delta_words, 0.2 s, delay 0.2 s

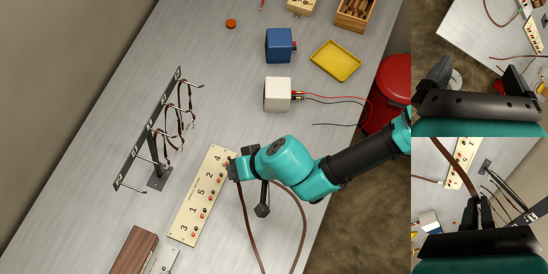R 35 1190 521, -55 80 22, -81 -46 -36, 9. L 122 1251 64, -47 81 36, -1 -41 91, 94. Camera 1439, -3 89 46, 100 3 0

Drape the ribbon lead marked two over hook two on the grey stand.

R left 49 up 69 near 35 tipnear 10 cw 16 tipleft 6 close 9 L right 0
